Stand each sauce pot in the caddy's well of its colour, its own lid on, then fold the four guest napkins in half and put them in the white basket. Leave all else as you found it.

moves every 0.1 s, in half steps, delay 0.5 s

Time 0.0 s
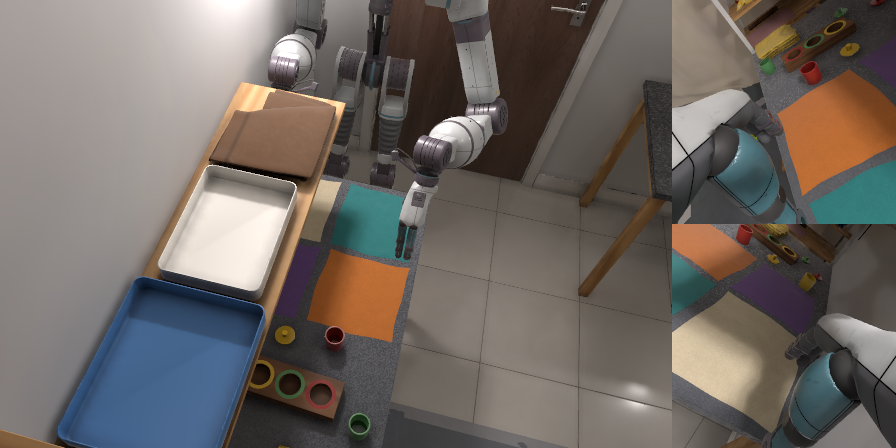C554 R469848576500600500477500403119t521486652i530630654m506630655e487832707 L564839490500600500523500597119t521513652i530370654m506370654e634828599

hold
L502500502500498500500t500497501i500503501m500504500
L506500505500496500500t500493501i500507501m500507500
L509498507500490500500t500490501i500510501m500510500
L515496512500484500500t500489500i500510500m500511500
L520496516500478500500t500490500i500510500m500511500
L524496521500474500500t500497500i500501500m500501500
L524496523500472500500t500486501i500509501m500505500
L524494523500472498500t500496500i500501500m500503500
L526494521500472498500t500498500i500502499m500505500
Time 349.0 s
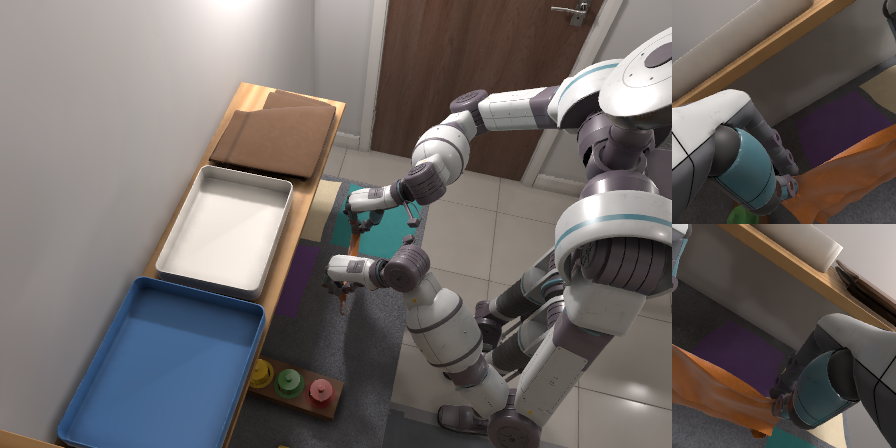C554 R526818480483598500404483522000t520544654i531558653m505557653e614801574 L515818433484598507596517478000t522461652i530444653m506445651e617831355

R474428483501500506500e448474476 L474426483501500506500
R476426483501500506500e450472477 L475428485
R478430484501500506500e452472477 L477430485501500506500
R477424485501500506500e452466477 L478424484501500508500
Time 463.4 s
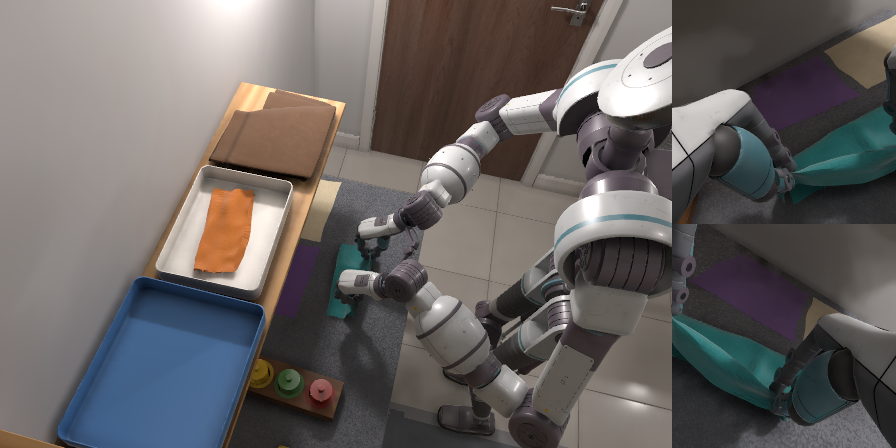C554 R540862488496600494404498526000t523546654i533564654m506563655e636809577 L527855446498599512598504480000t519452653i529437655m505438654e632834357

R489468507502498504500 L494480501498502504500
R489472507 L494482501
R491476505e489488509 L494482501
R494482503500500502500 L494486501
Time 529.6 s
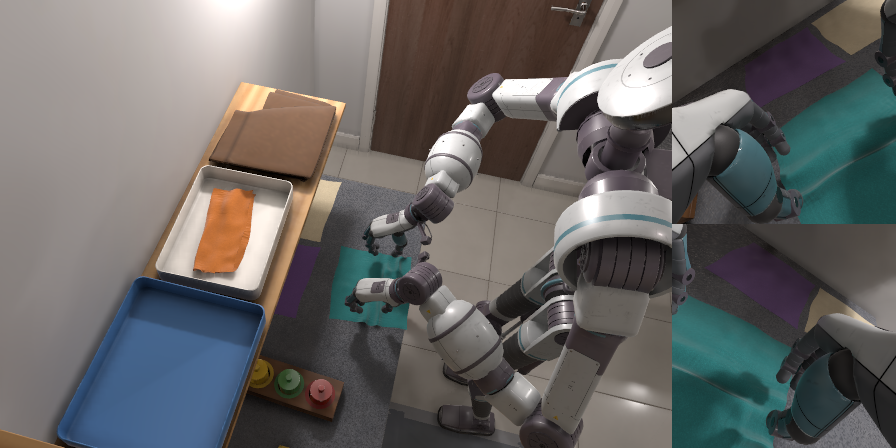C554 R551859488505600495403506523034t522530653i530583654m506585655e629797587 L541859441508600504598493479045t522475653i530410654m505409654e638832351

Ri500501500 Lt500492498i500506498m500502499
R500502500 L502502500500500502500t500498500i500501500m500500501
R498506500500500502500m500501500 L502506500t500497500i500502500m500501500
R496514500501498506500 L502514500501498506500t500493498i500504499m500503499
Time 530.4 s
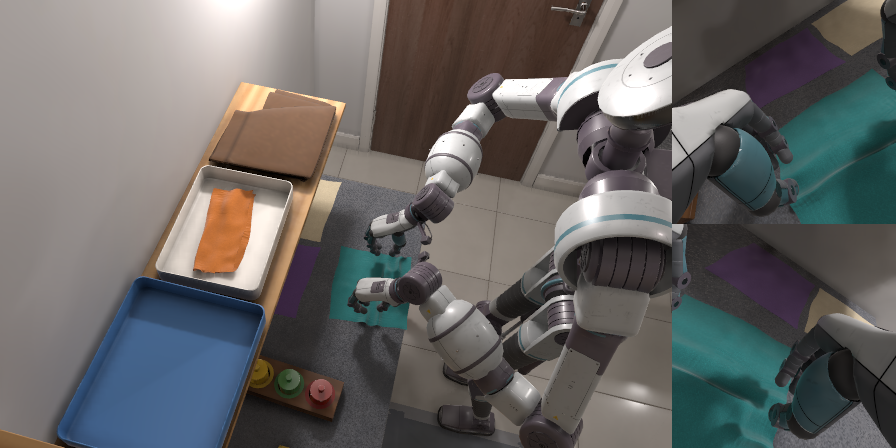C554 R551859488506600495403507523023t522536653i530580654m506580654e629797586 L541859441507600504598494479020t522462652i530422653m506420654e638832351

R498534502 L500534500
R498528502e502502496 L500528500
R498518500e498500498 L500518500
R500508500 L500510500
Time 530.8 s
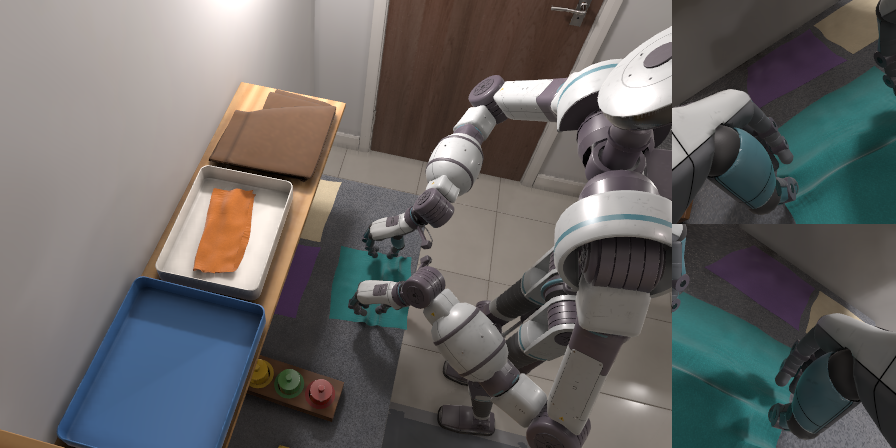C554 R549863488501600497402501522024t522536653i530580654m506581654e630798586 L541863441502600505598499480021t522462653i530421655m506421654e642832351

hold
R502506500 Lt500501500
Rm500499500
hold
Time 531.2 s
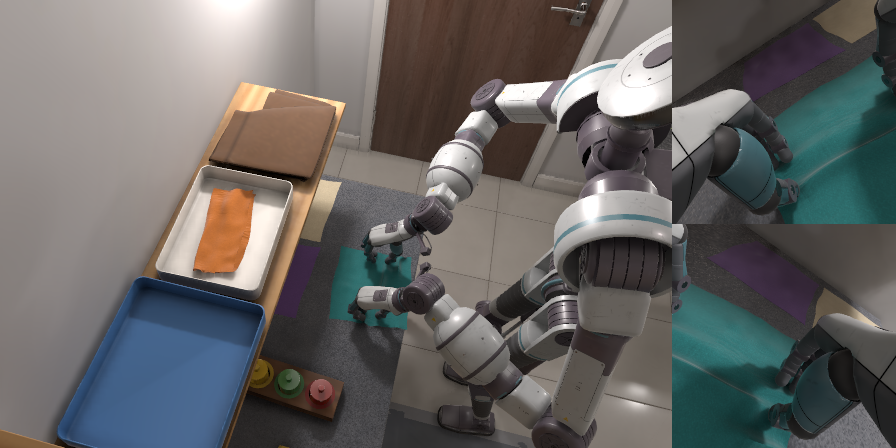C554 R549871488499600497402500521024t522536653i530580654m506581654e632801584 L541871441500600505598501480024t522464653i530420655m506420655e645832350

Rt500503500i500498500m500497500 Lt500497500i500504500m500503500
Rt500504500i500496500m500495500 Lt500496500i500506500m500505500
Li500506500
Rt500504500i500496500m500495500 Lt500496500i500506500m500505500
Rt500505500i500496500m500495500 Lt500496500i500506500m500505500
Ri500496500m500495500 Lt500495500i500506500m500505500
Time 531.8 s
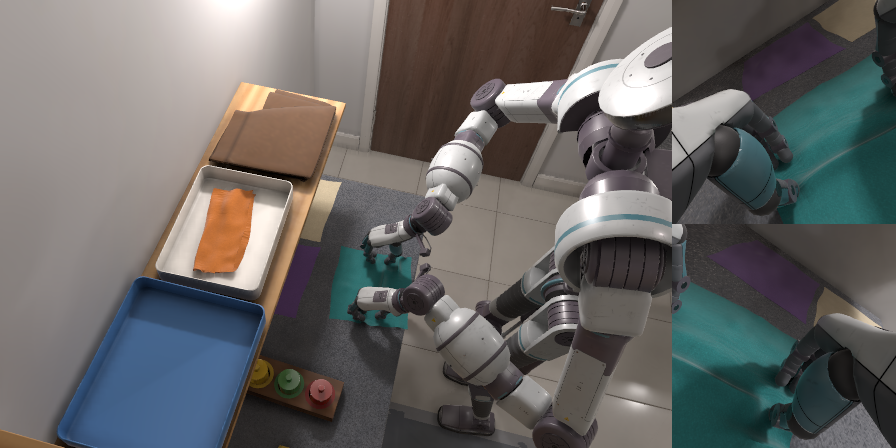C554 R549871488499600497402499521024t521536653i530580654m506581654e632800584 L541871441500600505598501480024t522464653i530420655m506420654e645832350

Rt501500500i500496500m500495500 Lt500494500i500507500m500505500
Ri500496500m500495500 Lt500493500i500507500m500505500
Ri500495500m500495500 Lt500492499i500507499m500505500
Ri500495500m500495500 Lt500491499i500506499m500506500
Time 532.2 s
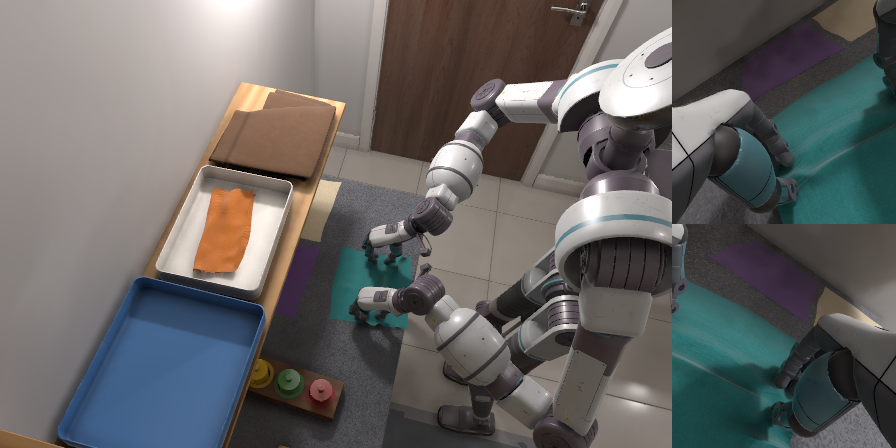C554 R549871488499600497402500521018t521538653i530576654m506576654e632800584 L541871441500600505598501480016t521462653i530427655m506424654e645832350

Ri500494500m500495500 Lt500491499m500506500
Ri500494500m500495500 Lt500493499m500506499
Ri500493499m500494499 Lt500495499m500501500
Rt500509498i500494498m500498499 Lt501486495i500507497m501504498
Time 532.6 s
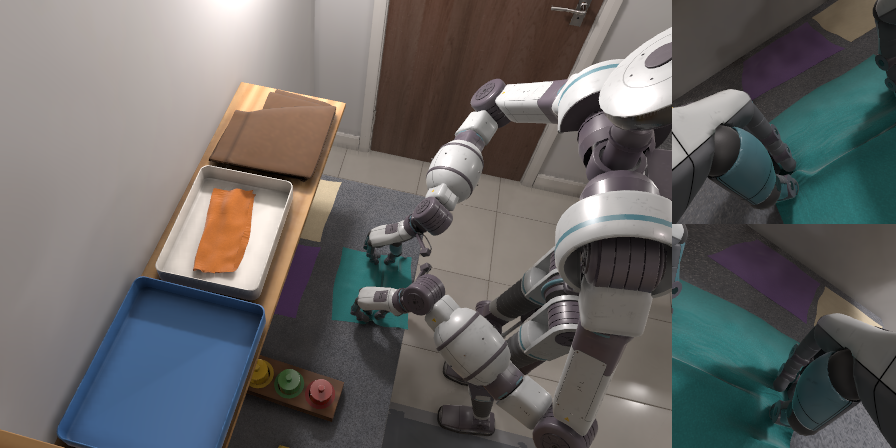C554 R549871488499600497402500521012t521538654i530572655m506570655e632800584 L541871441500600505598501480008t521460654i530434656m506429655e645832350

Rt502522494i499488495m500494497 Lt502476491i499514494m501507496
Rt503531490i499483492m501493496 Lt504468486i498520491m501510495
Rt503528489i499484492m501492496
hold
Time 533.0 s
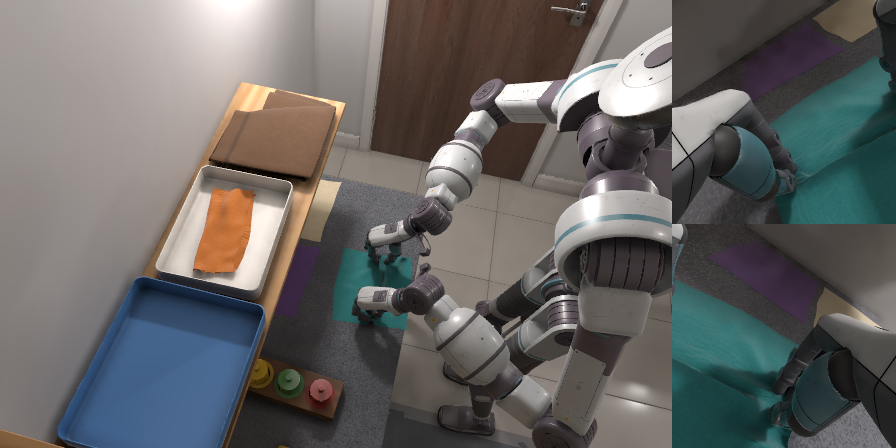C554 R548871488499600497402499521009t521536654i530567656m506566655e632800584 L541871441500600505598501480000t521454654i530440654m506435655e645832351

Rt503525490m500492496
hold
Rt503526490i499484493m500491496
hold
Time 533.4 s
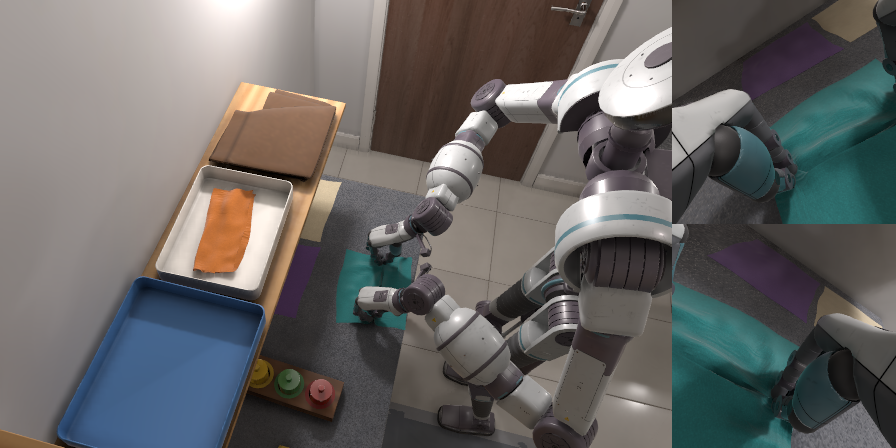C554 R549871488499600497402500521000t522546652i530559653m506561653e632801584 L541871441500600505598501480000t520452653i530441654m506439653e645832351

Rt504526489i499483492
Rt504527489i500482492m502491496
hold
hold
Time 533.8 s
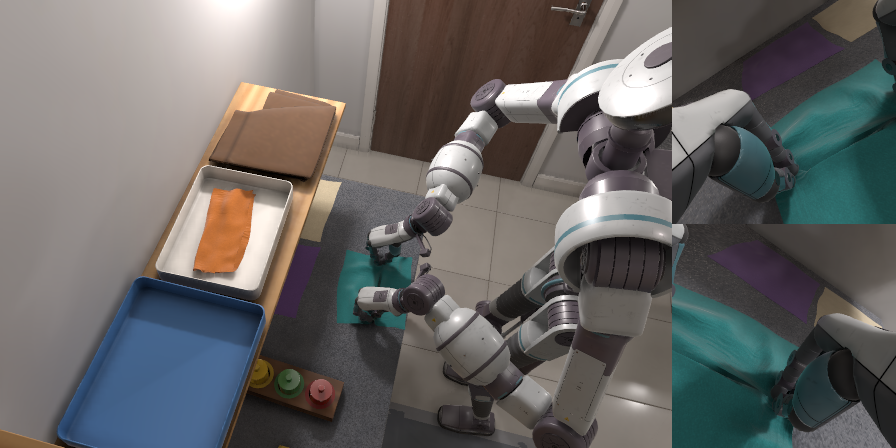C554 R549871488499600497402499521000t521547652i530559653m506561653e632801584 L541871441500600505598501480000t521451653i531442654m506439653e645832351

Ri498482491m501490495
Rt504528488
R500504500
R502502502 L498502498
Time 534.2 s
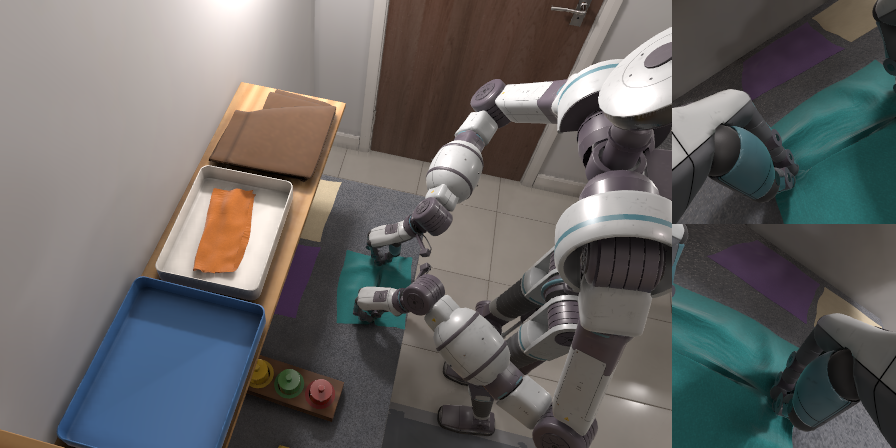C554 R549871488498600497402499521000t521547652i530558653m505560654e632801584 L541871441500600505598501480000t521451653i531442654m506439653e645832351

R502498502 L498498498
R500492500 L498494500
R500486500 L500488500
R502484500 L500484500
R502484500 L500482500
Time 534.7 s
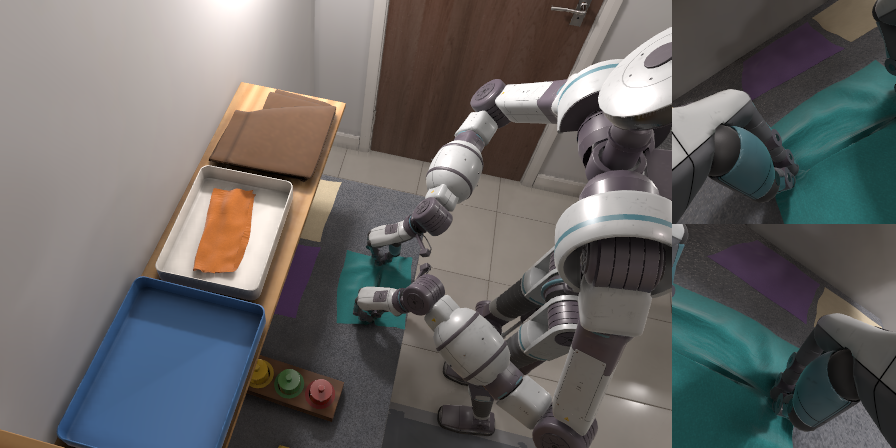C554 R549871487498600497402499521000t521547652i530558653m504559653e632801584 L541871441500600505598501480000t521451653i531442654m506439653e645832351

R500484500 L500482500
R500484500 L500484500
R500484500 L500486500
R502488500 L500488500
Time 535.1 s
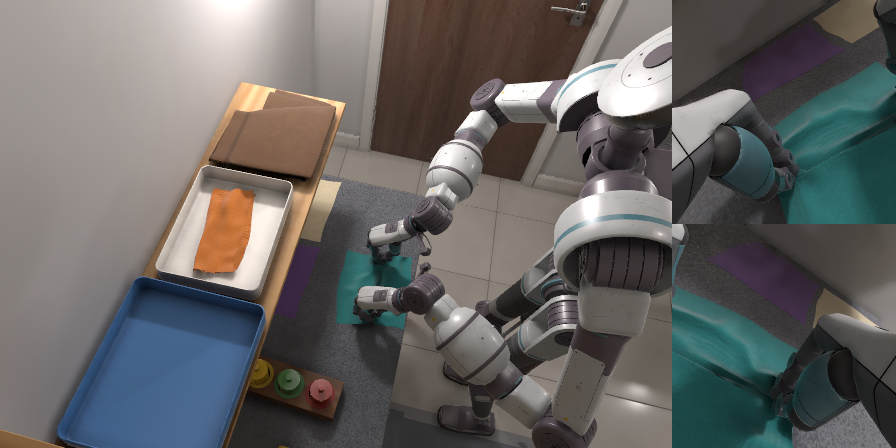C554 R549870488499600497402499521000t521547652i530558653m504559653e632800585 L541870441500600505598501480000t521451653i531442654m506439653e645832351

R502494500 L500492500
R502498498
L500500500
R500500500
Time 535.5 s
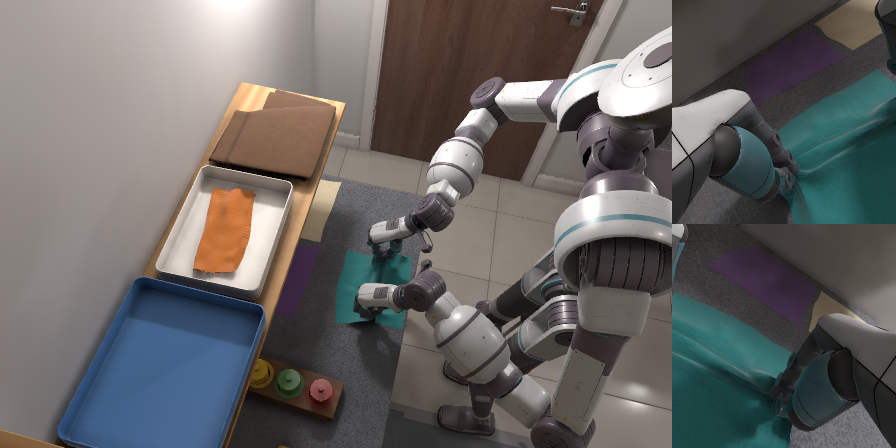C554 R549866488499600497402499521000t521547652i530558653m504559653e632799585 L541866441500600505598501480000t521451653i531442654m506439653e644832351

hold
hold
hold
R500496500 L500496500
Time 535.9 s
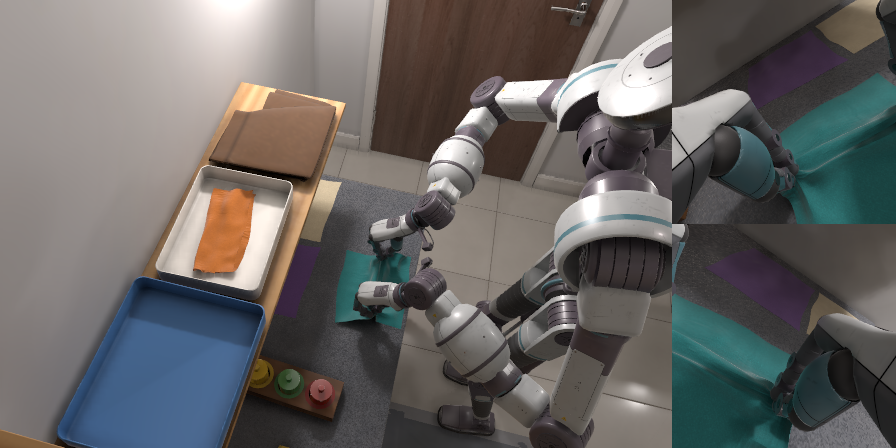C554 R549864488499600497402499521000t521547652i530558653m504559653e632799586 L541864441500600505598501480000t521451653i531442654m506439653e643832351

R500492500498500502500 L500492500
R500484500e495490506 L500482500
R502478500 L502476500
R500470500 L500470500502500500500
R500466498 L498466500
R500462498 L498464500
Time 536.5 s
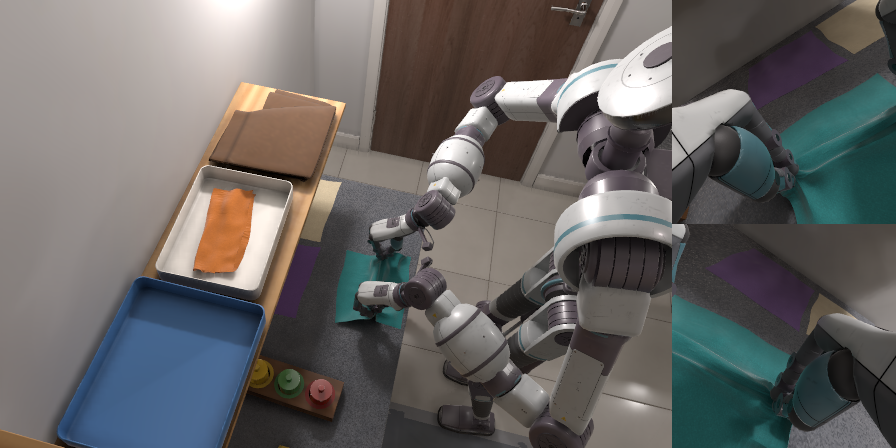C554 R549863488498600497402499521000t521547652i530558653m504559653e632799586 L540864441500600505598501480000t521451653i531442654m506439653e643832351

R500464500500500500500 L496464500500502500500
R498466500500500502500 L494464501500502502500e478498496
R496464500 L494464499
R494466499500500502500e489488505 L492464499502502502500
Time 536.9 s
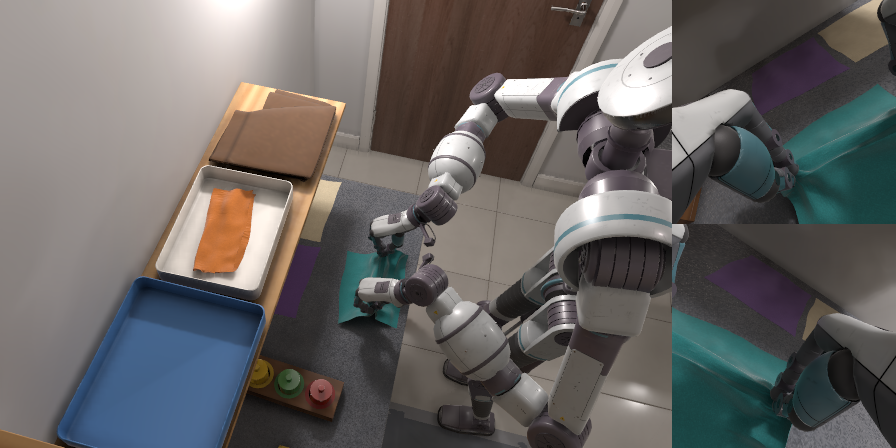C554 R549858488498600496402499521000t521547652i530558653m504559653e631797587 L540858441500600506598502480000t521451653i531442654m506439653e642832351

R492466499500500502500e487488505 L490464499
R492466499500502502500e488490503 L488466499502502502500
R490466499500502504500e488494501 L488466501
R488466499e488494501 L486466500502500504500
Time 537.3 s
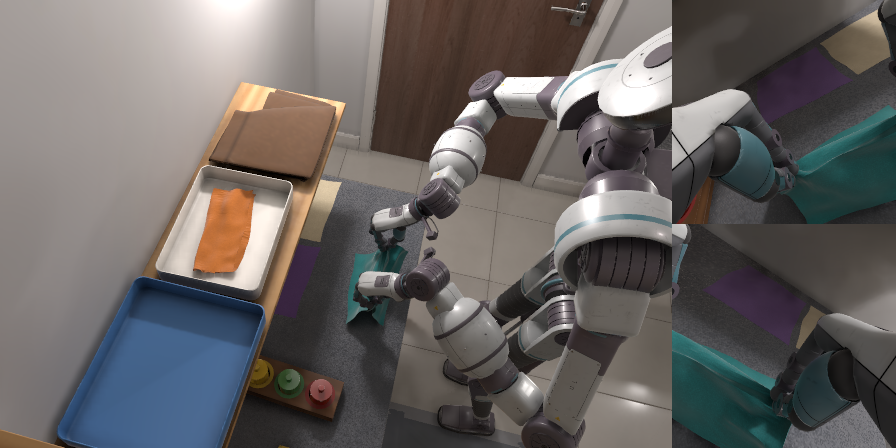C554 R549850487497600496402498521000t521547652i530558653m504559653e630796588 L539850441499600506598503480000t521451653i531442654m506439653e639832351

R486468498500500502500e486494498 L484468500
R482468498502500504500e482492498 L482468498502502504500
R482470498 L480470498
R484476496500500502500 L480476498
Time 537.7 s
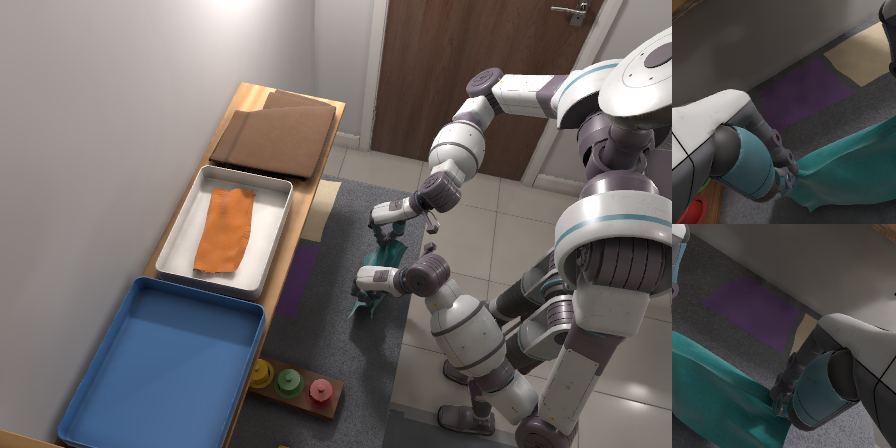C554 R547843487495600495403496522000t521547652i530558653m504559653e627793589 L537843441497600507597504478000t521451653i531442654m506439653e635831350

R484478498500502504500 L480478500500500502500
R488486499 L486486500
R492490499 L492490501502500502500
hold
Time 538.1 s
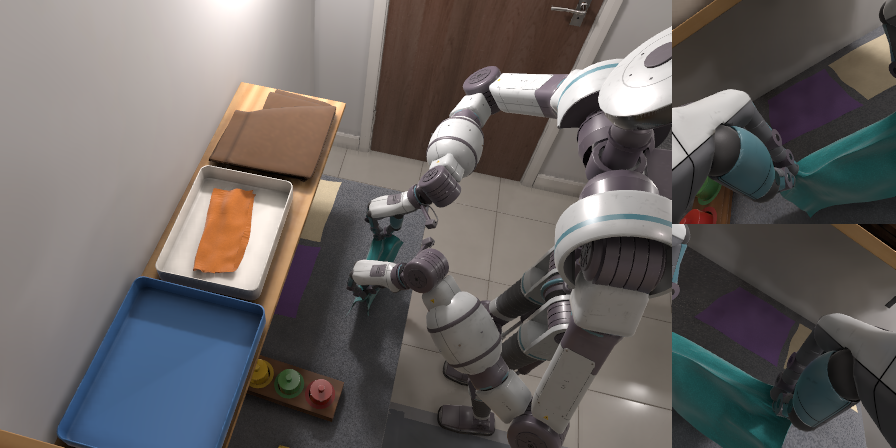C554 R544836487492600496403493522000t521547652i530558653m504559653e624792588 L534836441494600508597507477000t521451653i531442654m506439653e630831351

hold
hold
L500500500
hold
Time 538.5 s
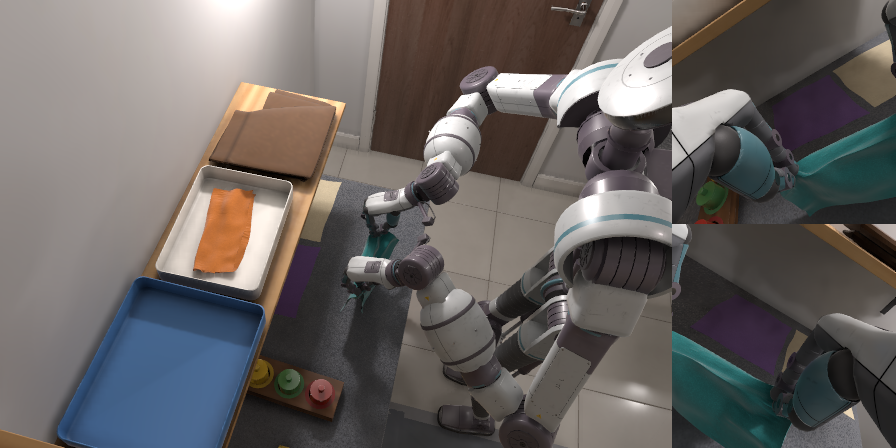C554 R541832486490599496403491523000t521547652i530558653m504559653e622791588 L530832441493599508597508477000t521451653i531442654m506439653e625831352

hold
hold
hold
hold
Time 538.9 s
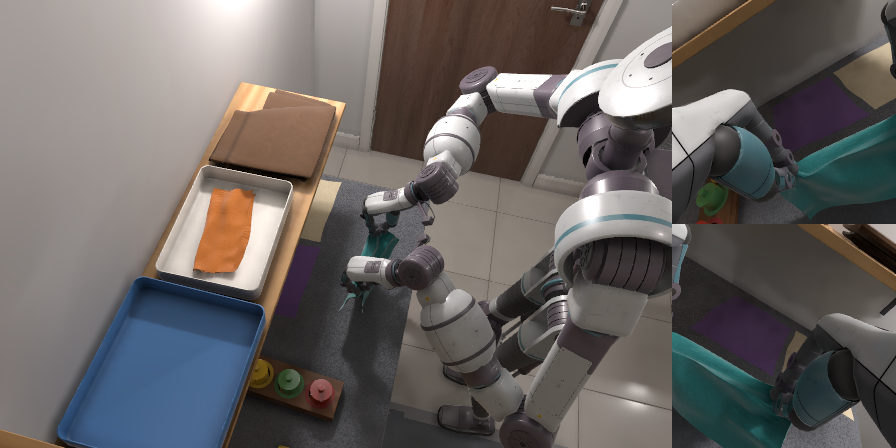C554 R541831486490599496403491523000t521547652i530558653m504559653e621791587 L530831441493599509597509477000t521451653i531442654m506439653e625831352

hold
hold
hold
hold
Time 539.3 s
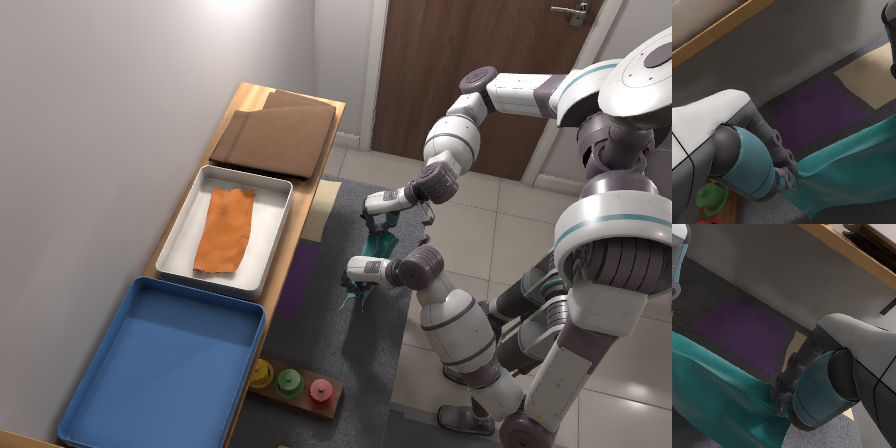C554 R541831486490599496403491523000t521547652i530558653m504559653e621791587 L530831441493599509597509477000t521451653i531442654m506439653e625831352

hold
hold
hold
hold
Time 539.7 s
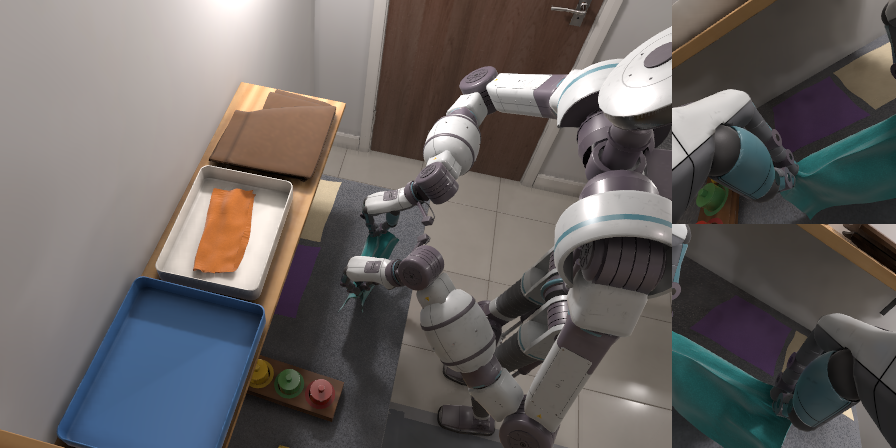C554 R541831486490599496403491523000t521547652i530558653m504559653e621791587 L530831441493599509597509477000t521451653i531442654m506439653e625831352

hold
hold
hold
hold
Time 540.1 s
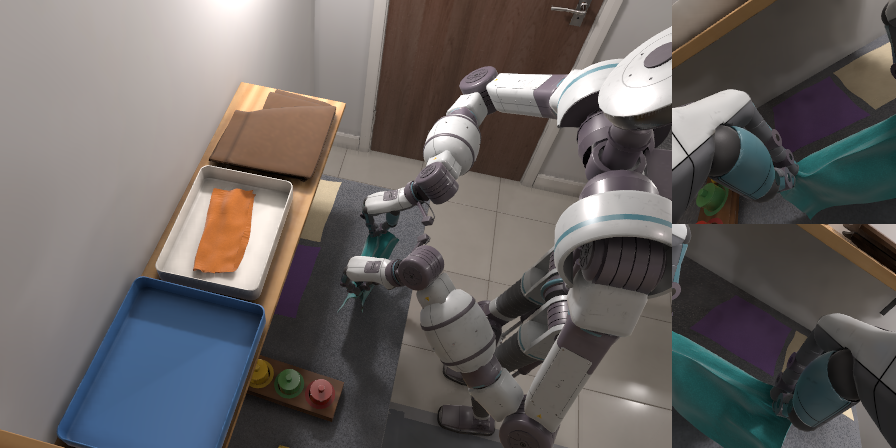C554 R541831486490599496403491523000t521547652i530558653m504559653e621791587 L530831441493599509597509477000t521451653i531442654m506439653e625831352

hold
R496496498 L496496500
R490490497500500502500 L492490497
R483482494 L485482494502500502500
R477474491500500502500 L479474494
R473466489500500504500 L473466491502500502500
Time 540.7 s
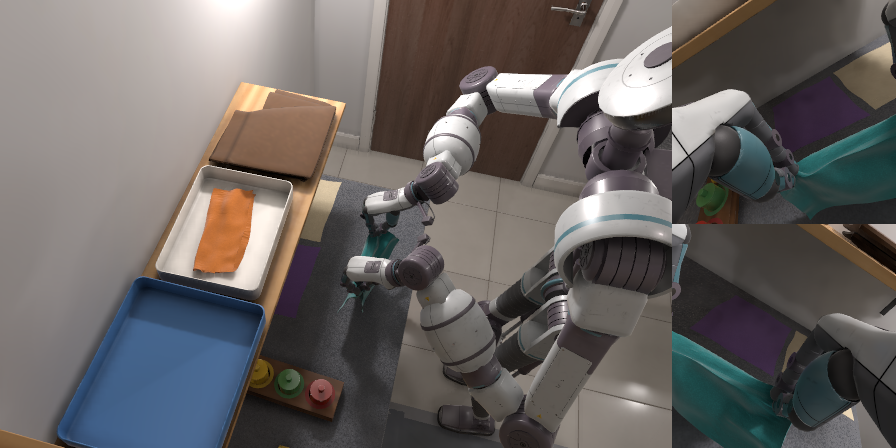C554 R541831486490599496403491523000t521547652i530558653m504559653e621791587 L530831441493599509597509477000t521451653i531442654m506439653e625831352

R471460489500500504500e469488493 L471460491502500504500
R471458487500500504500 L471458489502500504500
R471456487501500506500 L471456487502500504500
R473458485 L471456485502500504500
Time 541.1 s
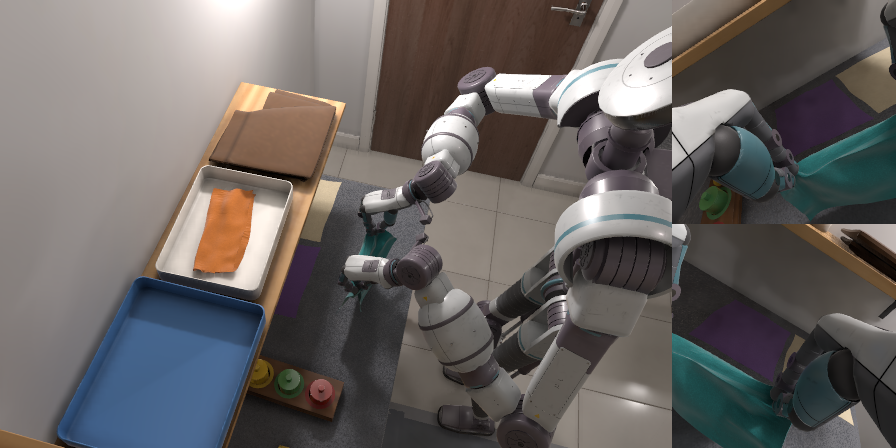C554 R538828485489599495403490523000t521547652i530558653m504559653e620791587 L527829440492599510597510477000t521451653i531442654m506439653e623831352

R473456485502500504500 L473456485501500506500
R473454485501500506500 L475456485501500506500
R475454485501500506500e465484488 L475454485502500504500
R477454485 L477454485502500504500
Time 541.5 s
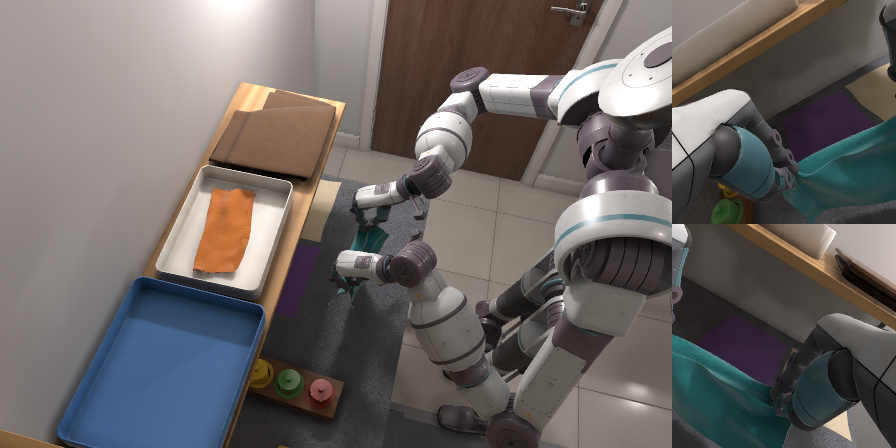C554 R532820483486599495403487523000t521547652i530558653m504559653e613789584 L521820438490599511597513478000t521451653i531442654m506440653e617829352

R479454486502498504500 L478454484502500504500
R480454484502500504500 L482456484500500504500
R482452484501500506500 L482452484499500506500
R482450484 L482452484502500504500
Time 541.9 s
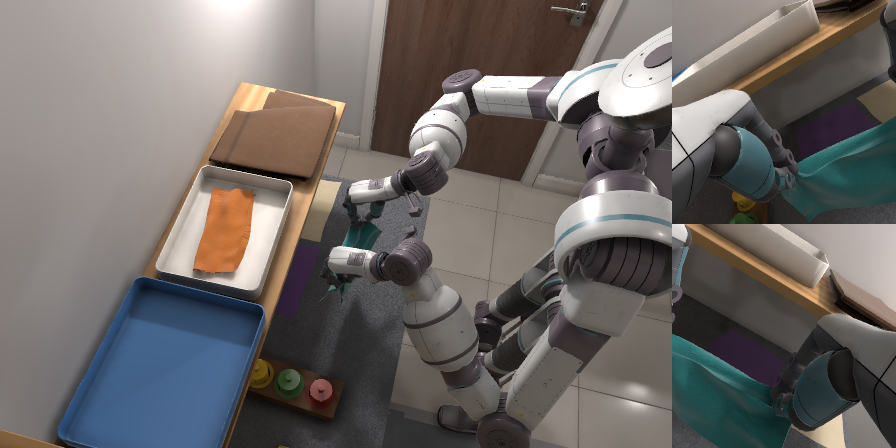C554 R526810480482598496404484523000t521547652i530558653m504559653e606788580 L515810435486598512596517478000t521451653i531442654m506440653e610827351

R483452486502500504500e465480486 L484450484502500504500
R484452484502500504500e464478484 L483452486502500504500
R484452484502500504500e468480482 L484452484502500504500
R484450484501500506500e468480482 L484452484502500504500
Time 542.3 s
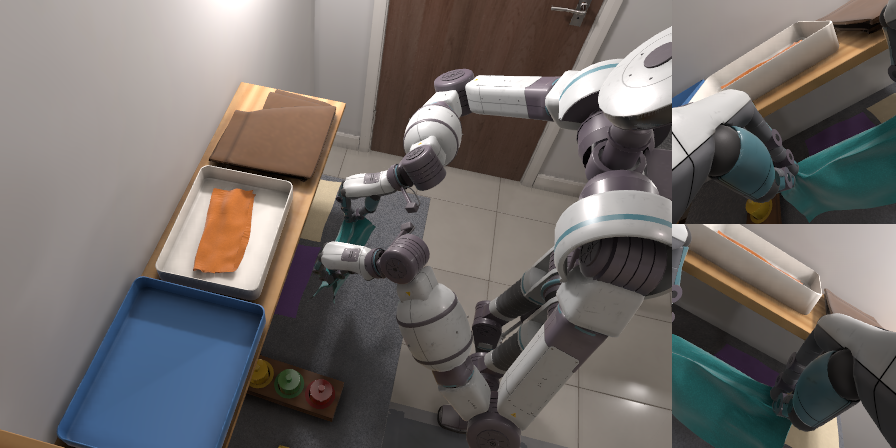C554 R521800477479598497405480522000t521547652i530558653m504559653e599785577 L511800432483598512595520478000t521451653i531442654m506440653e603825351

R484452484e468480482 L484450484501500506500
R483454486502500504500e470480483 L483452486
R481450486501500506500e470478481 L483450486502500504500
R481450486501500506500e470476483 L481452486501500506500
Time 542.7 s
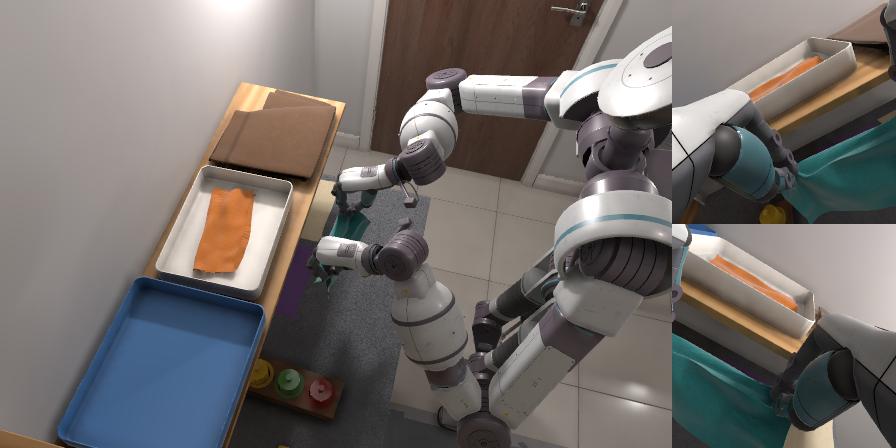C554 R517790473476597498405477522000t521547652i530558653m504559653e591781573 L507790429479597513595523478000t521451653i531442654m506440653e596821350

R484456484502500504500e470478483 L482454484
R484452484501500506500e470476481 L481450486501500506500
R481450486e474474483 L481452486501500506500
R477454487500500504500e474476483 L479456488502500504500
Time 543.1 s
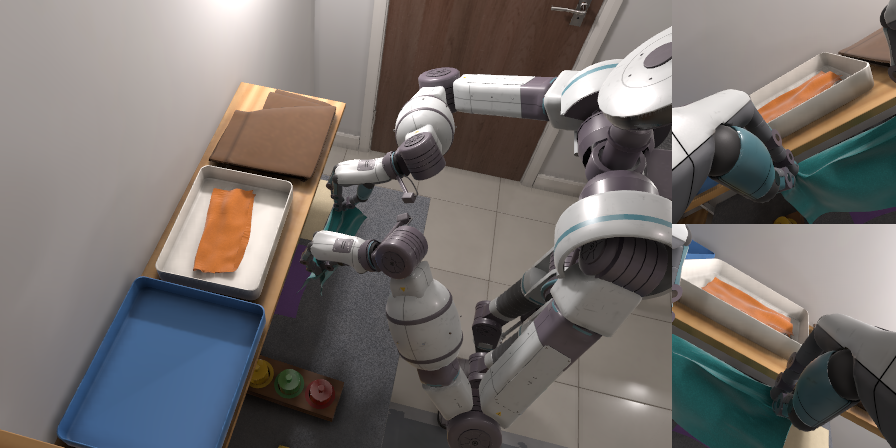C554 R514779470472596499406473522000t521547652i530558653m504559653e584777569 L503779426476596514594527478000t521451653i531442654m506440653e589818350

R473454489501500506500e476474483 L473454489502500504500
R467462492e477476485 L469462491500500504500
R462464494500500504500 L463462492500500504500
R464472496500500504500 L462472496502500504500
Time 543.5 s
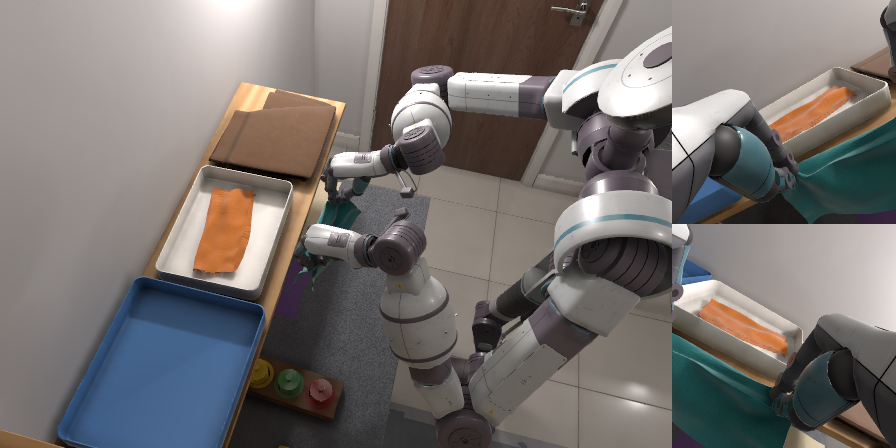C554 R510769467469595500407470521000t521547652i530558653m504559653e578771565 L499769422472595515593531478000t521451653i531442654m506440653e582813349

R468476497 L468478499
R476482497 L478484500
R484490498500500502500 L486490498
R494498501 L492496499
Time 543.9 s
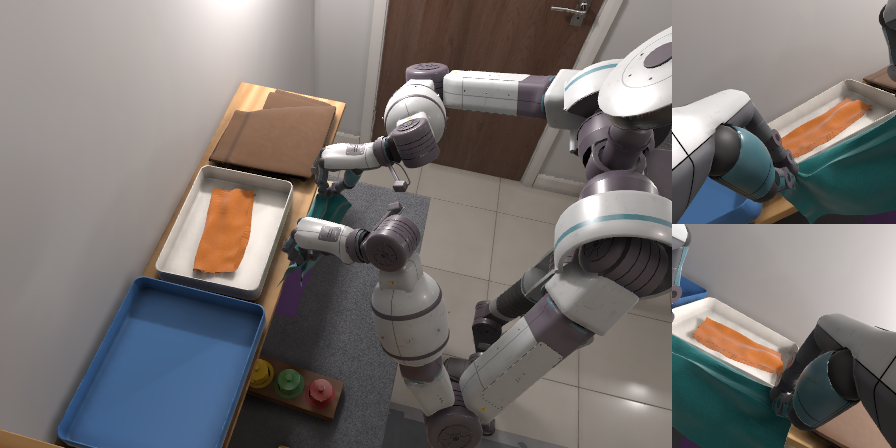C554 R503760465466594500408467521000t521547652i530558653m504559653e572766562 L493760420469594515592533478000t521451653i531442654m506440653e575808349

L498498500500500502500
hold
R500500500
hold
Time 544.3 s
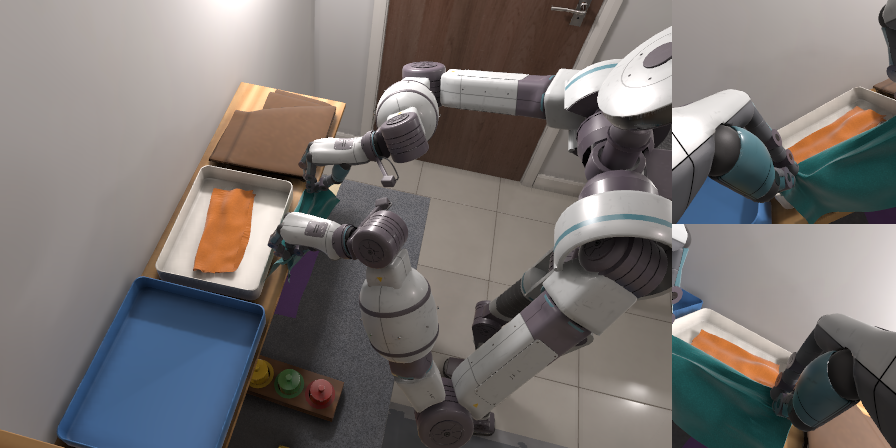C554 R497755464465594500409466521000t521547652i530558653m504559653e569763559 L487755420468593516591535479000t521451653i531442654m506440653e570805351

hold
R498500500
L498500500
hold
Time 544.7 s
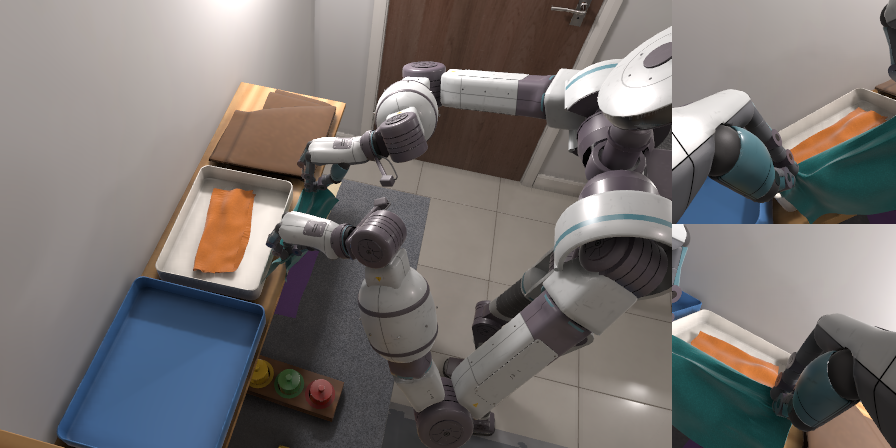C554 R497755464464593500409465521000t521547652i530558653m504559653e569763559 L486755420468593516591535479000t521451653i531442654m506440653e569804351

hold
hold
hold
hold
hold
